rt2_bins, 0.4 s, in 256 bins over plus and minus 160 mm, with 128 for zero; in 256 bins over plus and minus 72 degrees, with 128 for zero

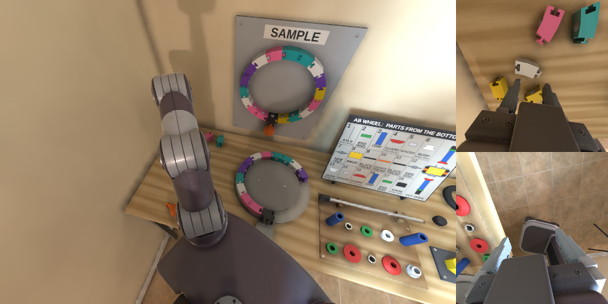R 197 -382 836, 0 0 -100, -90 -43 0, 94. L 305 549 804, 1 -1 -100, 13 -99 1, 47. Base. Head 40 54. Camera -3 48 1495, 45 38 -81, 64 -77 0

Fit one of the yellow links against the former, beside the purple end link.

0 128 128 128 128 128 128 0 102 183 121 128 128 160 128 128 128 128 128 128
